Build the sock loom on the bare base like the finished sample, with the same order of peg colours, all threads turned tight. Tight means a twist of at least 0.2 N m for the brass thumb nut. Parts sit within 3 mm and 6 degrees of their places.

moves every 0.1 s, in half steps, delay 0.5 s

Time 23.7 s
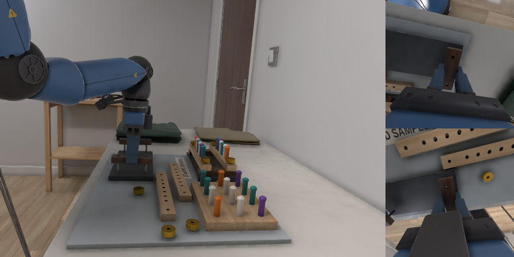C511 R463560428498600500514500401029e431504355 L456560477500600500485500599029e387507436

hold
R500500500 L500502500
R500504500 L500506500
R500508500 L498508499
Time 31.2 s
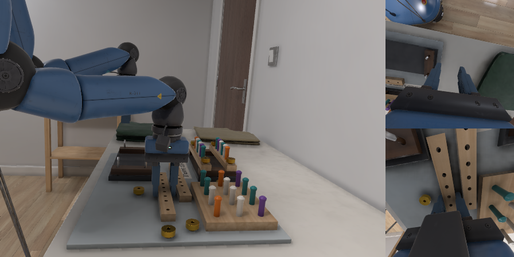C511 R487571403500600500599500517028e433506344 L443545494500600500485500599042e387507440

R498432503
R487426518
R471442539500502500500
R456464560
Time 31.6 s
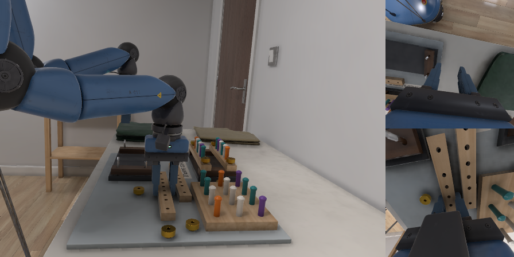C511 R487570403500600500599500517027e433506344 L444545494500600500485500599042e387507440

R442484579 L500500500
R434496588499502502500
R433500590
R435500587502502501500
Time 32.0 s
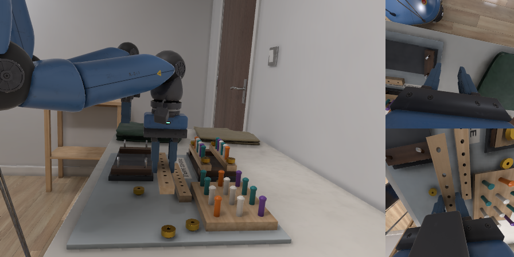C511 R484555407500600500599500517027e433506346 L443545494500600500485500599042e387507440

R440500578
R451500564
R467498543
R483498525
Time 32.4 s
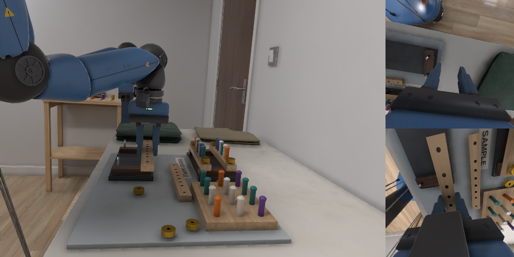C511 R472553423500600499599500515027e433504353 L444545494500600500485500599042e387507440

R493500512
R497500505
hold
hold
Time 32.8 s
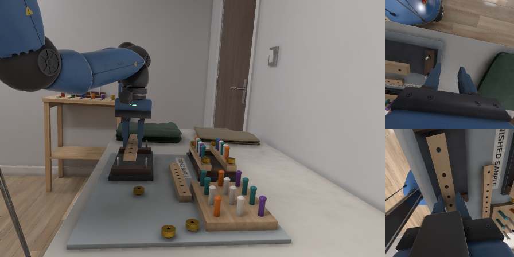C511 R460553439500600500599500515027e433501364 L443545494500600500485500599042e387507440

hold
hold
hold
R491498511
R481498523
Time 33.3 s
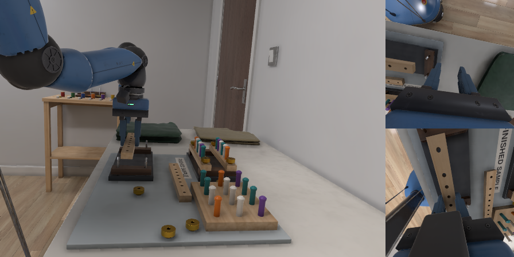C511 R458553442500600500599500515027e432500366 L444545494500600500485500599042e387507440

R471498536
R465498542
R472498534
R483502520
R493516507
R499526502
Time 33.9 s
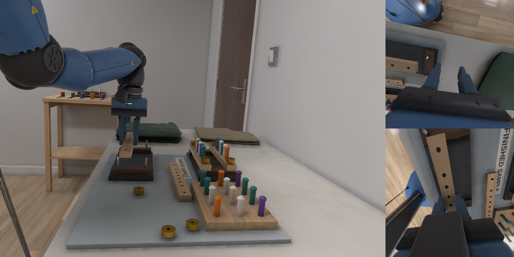C511 R456553445500600500599500515027e432498370 L444545493500600500485500599042e387507440

R500522500
R500512500
hold
hold
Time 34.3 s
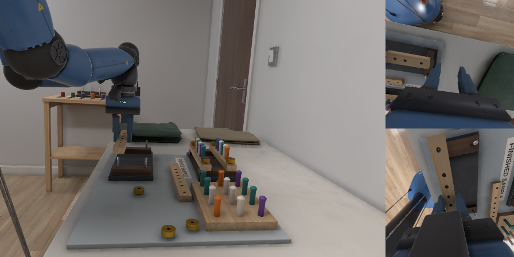C511 R451553451500600500599500515027e431496374 L443545494500600500485500599042e387507440

hold
R500502500
R500506500
R500508500
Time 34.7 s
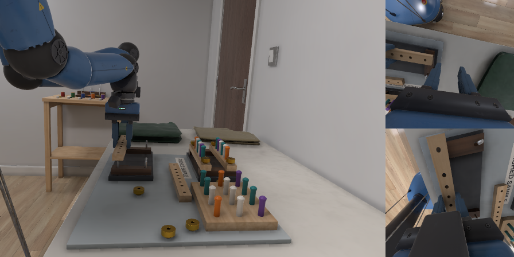C511 R450558452500600500599500515027e431496374 L444545493500600500485500599042e387507440

R500508500
R500508500
R498508499
R498510499
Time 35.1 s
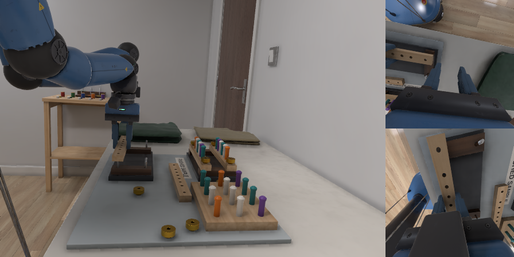C511 R450558452500600500599500515027e431496374 L444545494500600500485500599042e387507440

R500510500
R500510500
R500508500
R500506500
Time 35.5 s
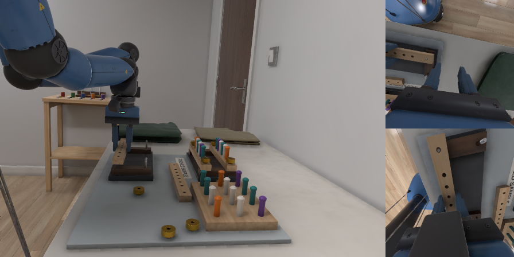C511 R450560452500600500599500515027e431496374 L444545494500600500485500599042e387507440

R500502500
hold
hold
R500500500500500500513
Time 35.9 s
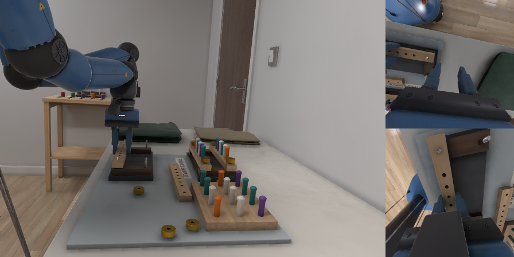C511 R450563452500600500599500515027e431496375 L444545494500600500485500599042e387507440

hold
hold
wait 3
R498490499
R498470499
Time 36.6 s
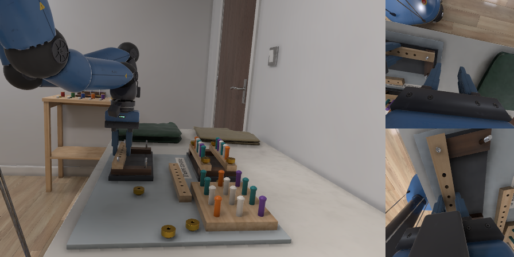C511 R450563452500600500599500515037e431496375 L444545494500600500485500599042e387507440

R508458495
R519456488
R541468476
R564486462500498500500
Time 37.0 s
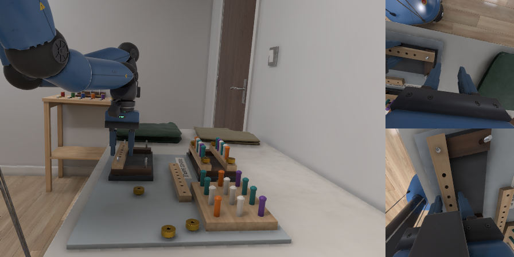C511 R450563452500600500599500515040e431496375 L444545494500600500485500599042e387507440

R581498451
R589500447
R590502445498498499500
R590504445
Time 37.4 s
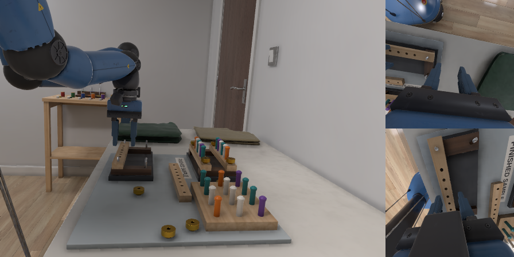C511 R453555450500600500599500515040e431496373 L443545494500600500485500599042e387507440

R585512449500498500500
R578524454500498500500
R564528462
R545522473
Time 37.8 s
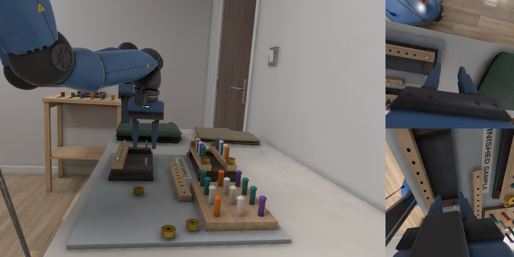C511 R471554439499600500599501516040e436498367 L444545494500600500485500599042e387507440

R524514484
R510506495
R504502498
hold
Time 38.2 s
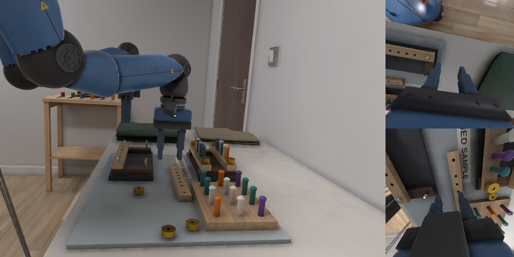C511 R489558428499600500598501517040e443499363 L444545494500600500485500599042e387507440

hold
hold
hold
hold
